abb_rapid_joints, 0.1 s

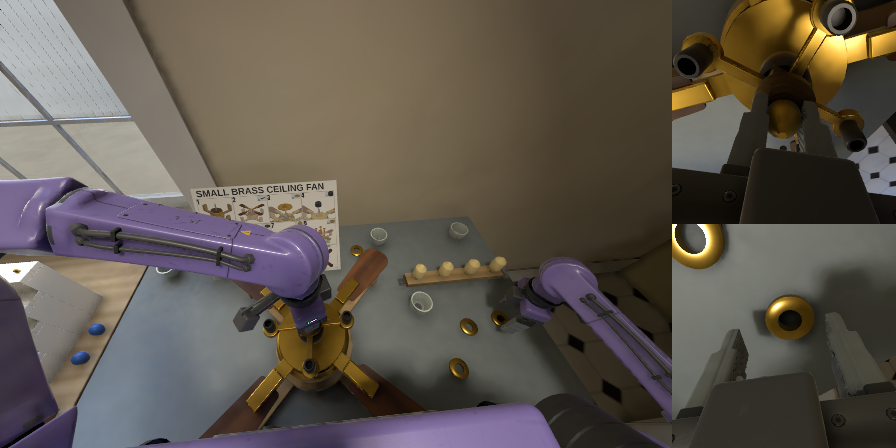R joints 129 122 43 119 -78 -108 -21, 311 -499 47, 0 0 -100, 87 -48 0, 67. L joints 126 28 73 132 -41 -84 48, 292 33 222, 0 0 -100, -94 -33 0, 27. Torso joints 761. Base. Camera 129 -8 675, 66 -6 -75, -9 -100 0
T_ROB_R: MoveAbsJ [128.7,122.2,43.2,119.1,-78.3,-108.2,-21.0], vmax, fine, tool0;
T_ROB_R: g_MoveTo 66.9;
T_ROB_L: MoveAbsJ [126.2,27.7,72.9,131.9,-40.6,-83.7,48.3], vmax, fine, tool0;
T_ROB_L: g_MoveTo 26.7;
Set_torso [761.2];
Set_base [0.0,0.0,0.0];

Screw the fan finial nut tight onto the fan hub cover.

T_ROB_R: MoveAbsJ [128.7,122.2,43.0,119.2,-78.6,-108.1,-20.9], vmax, fine, tool0;
T_ROB_L: MoveAbsJ [117.6,30.0,79.0,132.4,-42.7,-91.6,19.1], vmax, fine, tool0;
T_ROB_L: g_MoveTo 16.7;
Set_torso [762.5];
